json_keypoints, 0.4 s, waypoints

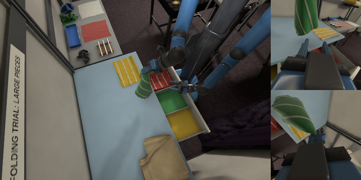R 596 -145 1169, 39 -55 -74, 75 -29 60, 6. L 454 -3 946, 45 -88 -17, -89 -45 0, 48. Base. Camera 923 110 1826, -28 -30 -91, -67 74 -4
{"right": {"points": [549.2, -79.0, 1257.9, 585.8, -140.8, 1160.9, 605.4, -148.4, 1176.7]}, "left": {"points": [400.3, 102.6, 966.8, 423.4, -18.2, 946.3, 483.9, 12.4, 946.3]}, "base": [0.0, 0.0, 0.000]}

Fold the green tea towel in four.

{"right": {"points": [549.1, -79.0, 1258.3, 588.1, -141.7, 1163.2, 603.0, -147.5, 1175.2]}, "left": {"points": [400.2, 102.7, 966.8, 423.3, -18.1, 946.4, 483.8, 12.5, 946.3]}, "base": [-0.1, 0.1, 0.000]}
